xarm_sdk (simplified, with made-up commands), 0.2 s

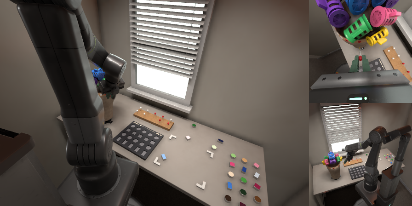R 380 117 259, 30 39 -87, 81 -58 2, 10. Base. Camera -204 -259 672, 81 18 -56, 26 -96 6
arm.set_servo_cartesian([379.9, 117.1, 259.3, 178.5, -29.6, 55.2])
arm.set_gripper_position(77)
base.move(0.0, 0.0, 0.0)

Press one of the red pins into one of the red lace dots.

arm.set_servo_cartesian([382.6, 122.5, 255.0, 180.2, -31.1, 52.8])
arm.set_gripper_position(0)
base.move(0.0, 0.1, 0.0)
